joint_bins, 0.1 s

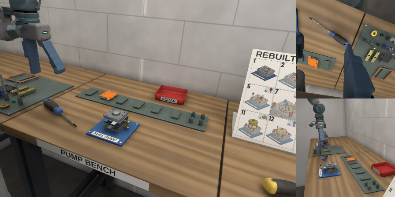R joints -16 21 126 0 32 17, 435 118 154, 0 0 -100, 0 100 0, 90. Torso joints 291. Base. Camera -15 -434 372, 85 30 -43, 36 -93 7

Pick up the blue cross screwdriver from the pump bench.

128 128 129 128 128 128 255 128 138 123 128
